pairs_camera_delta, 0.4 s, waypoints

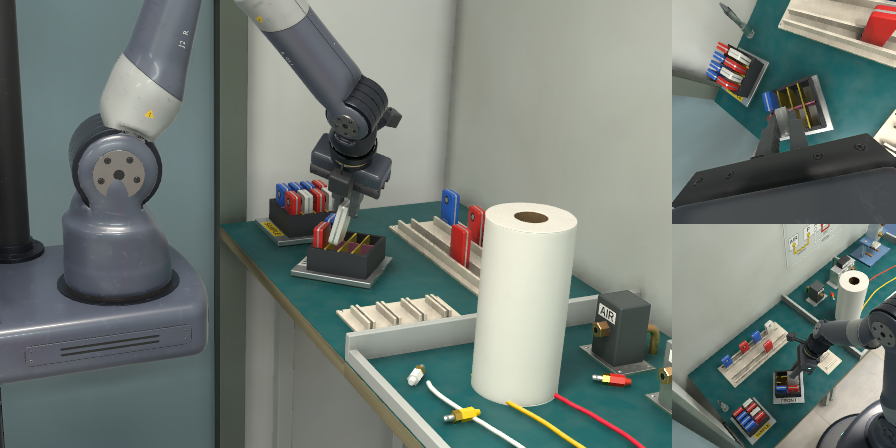R 16 -29 1717, -5 58 81, 90 38 -21, 15. Base. Camera 677, 3 -94 -34

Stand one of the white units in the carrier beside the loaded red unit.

position x=+2 y=+7 z=+3 rotation rx=+0.1 ry=+0.0 rz=+0.2 grip=-4 | base forward=+0 left=+0 turn_left=+0.0
